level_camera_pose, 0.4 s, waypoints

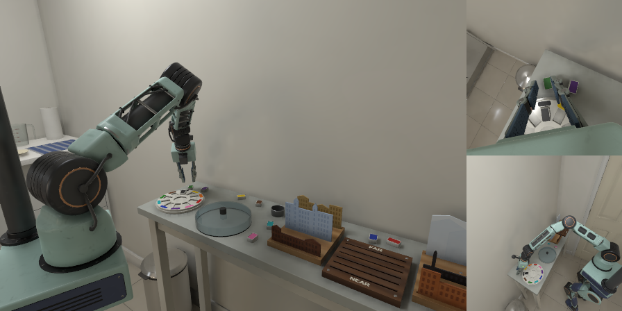R -222 440 1194, -3 90 43, 100 0 6, 34. Base. Camera 504, -1 28 96, 100 4 0
R444610548497590543600500506034 B500500500

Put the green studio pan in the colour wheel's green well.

R446618549500590543600499500034
